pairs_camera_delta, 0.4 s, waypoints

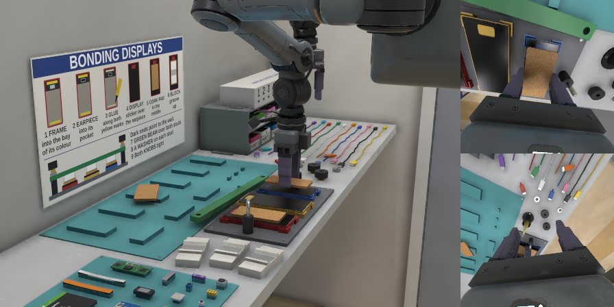R 193 -154 1587, 0 96 27, 98 -6 19, 74. L 140 59 1417, 0 96 27, 41 -24 88, 51. Base. Camera 476, 0 -96 -27

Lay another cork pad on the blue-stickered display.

R: position x=+0 y=+0 z=+0 rotation rx=+0.0 ry=+0.0 rz=-0.1 | L: position x=+0 y=+2 z=+0 rotation rx=+0.0 ry=+0.1 rz=+0.1 grip=-4 | base forward=+0 left=+0 turn_left=+0.0
